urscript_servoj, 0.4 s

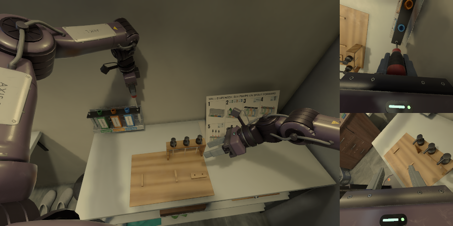R joints 103 45 -126 105 -23 33 -91, 448 -37 308, -16 73 -67, 91 -15 -38, 56. L joints 110 30 -133 56 -68 29 61, 641 352 344, 8 3 -100, 82 57 8, 29. Torso joints 920. Base. Head 16 47. Camera 134 22 810, 65 19 -73, 28 -96 0
servoj([1.7978, 0.7867, -2.1954, 1.8311, -0.3975, 0.5798, -1.5859]) # right
rq_move(126) # right
servoj([1.9279, 0.5303, -2.3239, 0.9822, -1.1929, 0.5003, 1.0707]) # left
rq_move(188) # left
set_torso([0.920])
set_base([0.000, 0.000, 0.0000])
set_head([0.2797, 0.8196])

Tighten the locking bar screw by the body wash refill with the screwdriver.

servoj([1.7994, 0.7887, -2.1953, 1.8346, -0.3983, 0.5782, -1.5856]) # right
servoj([1.9016, 0.5470, -2.2393, 0.9570, -1.2560, 0.4542, 1.1507]) # left
rq_move(255) # left
set_base([0.000, 0.000, -0.0005])
